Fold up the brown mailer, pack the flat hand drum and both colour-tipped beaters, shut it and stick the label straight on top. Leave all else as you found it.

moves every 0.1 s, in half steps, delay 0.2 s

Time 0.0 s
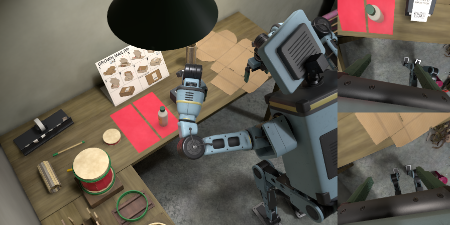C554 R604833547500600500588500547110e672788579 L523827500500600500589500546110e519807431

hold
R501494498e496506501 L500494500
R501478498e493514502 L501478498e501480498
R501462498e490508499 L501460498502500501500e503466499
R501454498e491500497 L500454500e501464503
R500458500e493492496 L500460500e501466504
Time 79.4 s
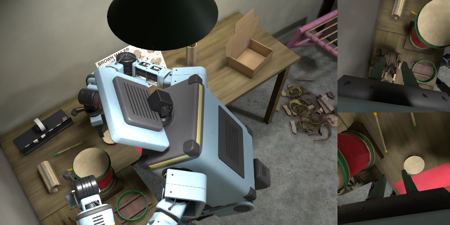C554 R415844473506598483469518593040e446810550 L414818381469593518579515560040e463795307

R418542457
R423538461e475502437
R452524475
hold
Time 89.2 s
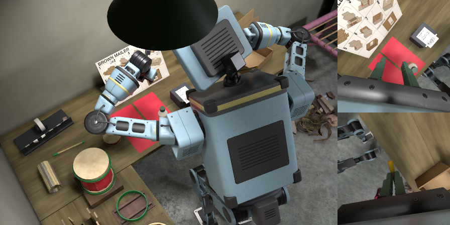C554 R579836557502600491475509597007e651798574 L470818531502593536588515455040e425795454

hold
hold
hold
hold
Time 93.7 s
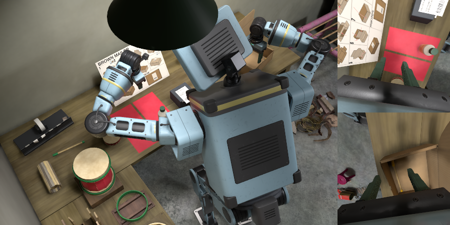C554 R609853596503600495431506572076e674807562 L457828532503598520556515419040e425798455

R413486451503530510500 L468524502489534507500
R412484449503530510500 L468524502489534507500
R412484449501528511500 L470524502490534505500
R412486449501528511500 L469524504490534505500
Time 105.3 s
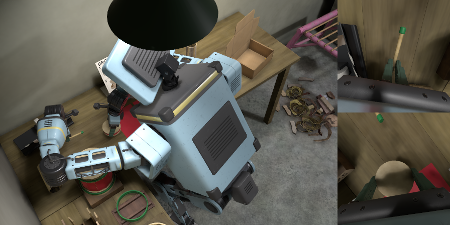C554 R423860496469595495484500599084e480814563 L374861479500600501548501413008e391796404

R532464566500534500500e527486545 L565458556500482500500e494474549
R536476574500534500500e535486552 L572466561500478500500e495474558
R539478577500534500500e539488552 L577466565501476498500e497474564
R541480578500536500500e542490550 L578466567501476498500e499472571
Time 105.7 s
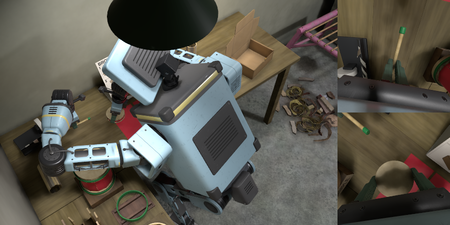C554 R430849508469595503510500600084e485809571 L386848488500600500557500418008e390790411

R541480578500536500500 L579468565500478500500e502474575
R539480577501534498500e547474548 L573470559500480500500e505472572
R540480575501534498500e551460547 L543484536501486498500
R540478575500536500500e552464541 L513496513
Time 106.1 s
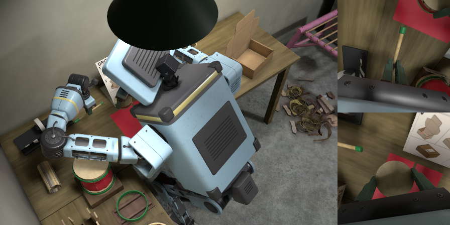C554 R439844525470595511536501593084e494806582 L403841503500600500571500429008e390784427

R540480575500536500500e557458538 L500500500
R537480570500532500500e557464537
R525488544500520500500e535482521
hold
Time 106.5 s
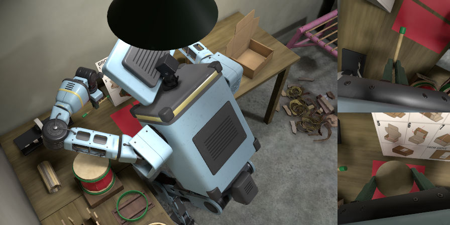C554 R448840541475595518560500580084e506798592 L409838507500600500575500434008e390782432

hold
hold
hold
R500498500
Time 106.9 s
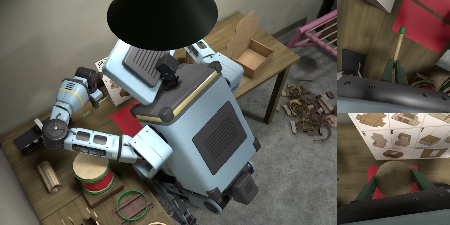C554 R451838547477595521566500575084e511796595 L409838507500600500575500434008e390782432

R500498500500500500497 B495497500
R500500500500500500497 B486493500
R504498499500500500497 B475489500
R505496498500500500497 B465484500
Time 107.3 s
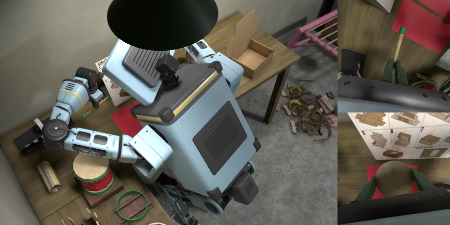C554 R452838547477595520566500575084e512795595 L410839507501600500575500434008e391782432

R503498497500500500497 B457480500
R503498499500500500497 B451477500
R502498501500500500497 B447474500
R500498500499500502497 B443473500
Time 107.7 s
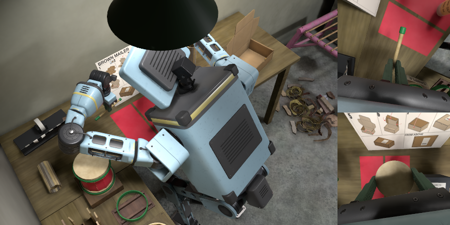C554 R470838542477595520566500575084e526795590 L427838502500600500575500434008e406782428

R502500501499500502497 B441472500
B442472500
R500500500501500498497 B443473500
R500500500500500500497 B447475500
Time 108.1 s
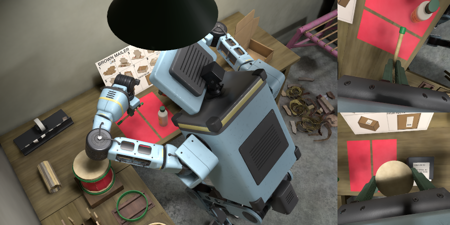C554 R497838535476595520566501575084e553796584 L454838495500600500575500434008e433782421

R498500499500500500497 B453478500
B461481500
B468485500
B477490500
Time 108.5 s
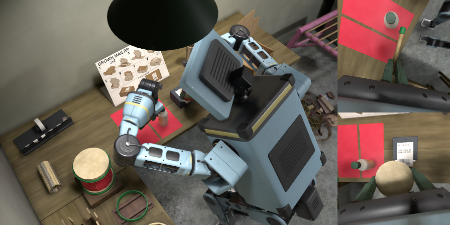C554 R521838528477595520566500575084e578796577 L479838488500600500575500434008e458782414

B487494500
hold
B500498500
B500496500
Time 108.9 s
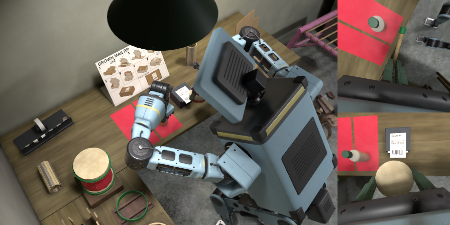C554 R531838525477595520566500575084e590796573 L488838486500600500575500434008e469782411

B499493500
B498490500
B497487500
B496484500
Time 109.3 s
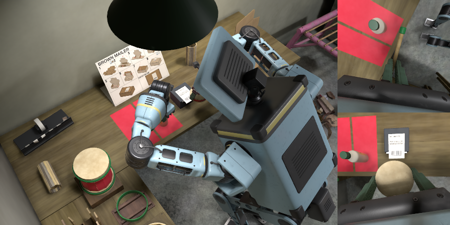C554 R531838527477595520566500575084e591796575 L489838488500600500575500434008e470782412

B496482500
B496480500
B495478500
B495476500
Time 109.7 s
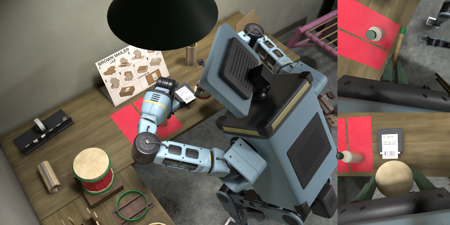C554 R537838532477595520567500575084e596796579 L495838492500600500575500434008e476782416

B495475500
B494473500
B494470500
R502500501500500500497 B493468500
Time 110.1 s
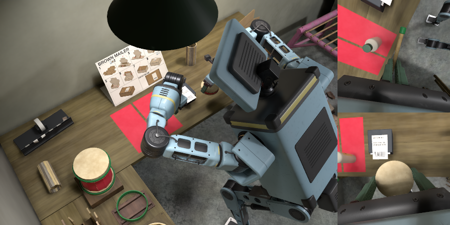C554 R546838539477595520567500575084e605796585 L504838499500600500575500434008e484782423

R502500501500500500497 B493467500
R501500498500500500497 B493466500
R500498500500500500497 B493464500
B493464500
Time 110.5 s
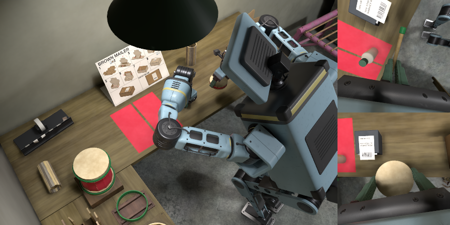C554 R558838547477595520566500575084e616796594 L515838508500600500575500434008e495782432

R500500500500500500497 B492463500
B492462500
R501500498500500500497 B492461500
R500500500500500500497 B492461500
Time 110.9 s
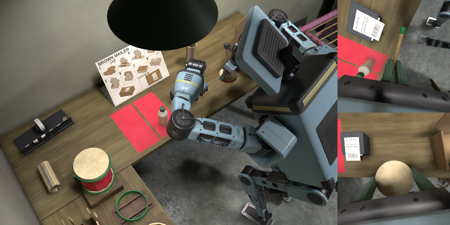C554 R571838558477595520566500575084e629796604 L528838518500600500575500434008e508782442

R499500502500500500497 B492460500
R500498500500500500497 B492461500
R500498500500500500497 B492461500
B492461500
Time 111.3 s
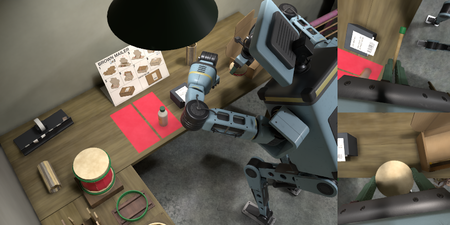C554 R585838569477595520566500575084e643796615 L542838529500600500575500434008e522782453

B492461500
B492462500
R500500500500500500497 B492463500
R500500500500500500497 B493465500
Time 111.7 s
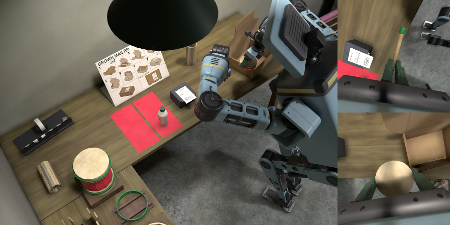C554 R598838579477595520566500575084e657796626 L556838540500600500575500434008e536782463

R500500500500500500497 B493465500
R500500500500500500497 B493467500
R501500498500500500497 B493468500
B494470500
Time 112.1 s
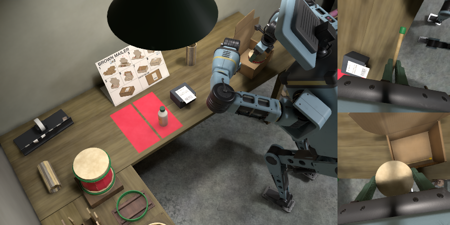C554 R611838589477595520566500575084e670796636 L569838550500600500575500434008e549782473

B495472500
B495474500
B495476500
B495478500
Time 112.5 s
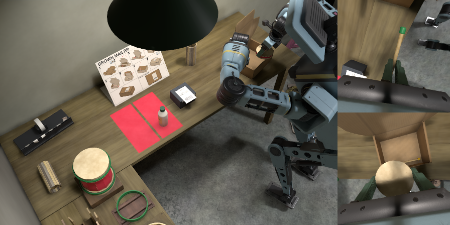C554 R622838597477595520566500575084e680796644 L579838558500600500575500434008e560782482

B496480500
B496482500
B497485500
B497487500
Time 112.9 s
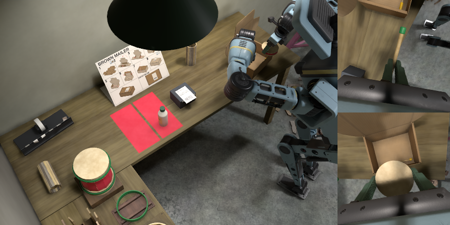C554 R629838603477595520566500575084e688796651 L587838564500600500575500434008e568782488

B498490500
B499493500
B499495500
hold
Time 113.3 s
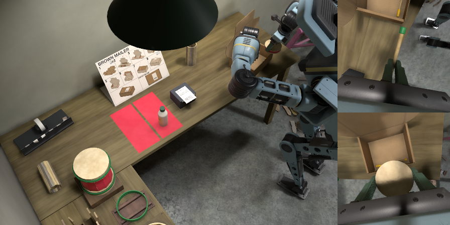C554 R634838607477595520566500575084e693796654 L591838567500600500575500434008e573782492

hold
hold
hold
hold
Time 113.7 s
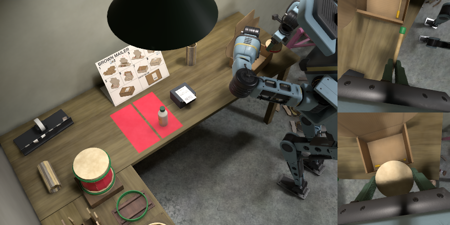C554 R634838607477595520566500575084e694796655 L592838568500600500575500434008e574782493

R520508534 L526506536
R540516569 L549514572
R551520585498498499497 L560518590e519498599
R550518583 L559516588500498500500e526498598
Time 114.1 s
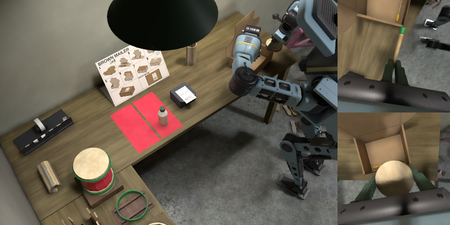C554 R637839612477595521566500575084e697796657 L595839572500600500575500434008e574782496

R547518578500498500497 L556516583e531502595
R547518578502498501497 L556518583e535508590
R549518580502500501497 L554526582e540510588
R544518574501500498497 L549538578500498500500
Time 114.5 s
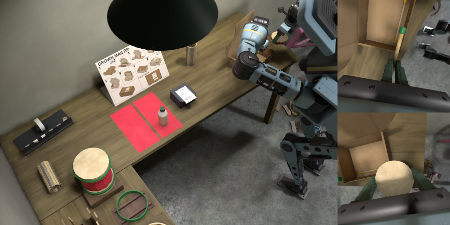C554 R648843630476595520565500576084e718801665 L608843592500600500575500434008e579782518

R527510545 L543554572
R509504516500500500497 L538562562
L522540535502500501500
hold
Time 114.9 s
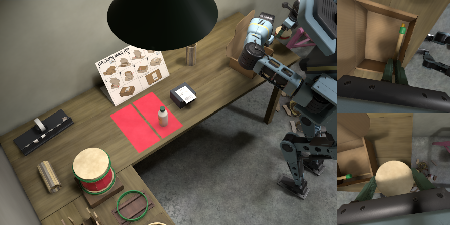C554 R656846642477595520565500576084e735803667 L619853608500600499576499435008e589787536

L498500499
hold
hold
hold
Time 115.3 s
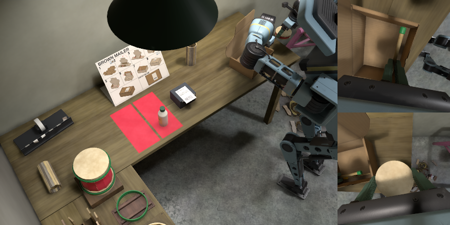C554 R656846642477595520565500576084e735803667 L621856611500600500576500435008e591790541

L494536504
L489574509500502500500e501540509
L492588506e503540510
L497578503
L500560500
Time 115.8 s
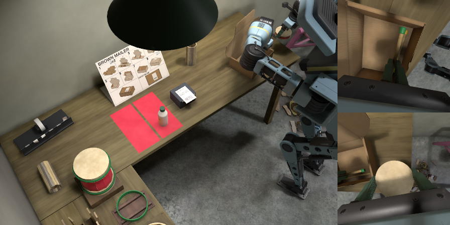C554 R656846642477595520565500576084e735803667 L619864612500600500576500435008e592795542

L500540500
L500530500
L500526500500500500509
L500516500
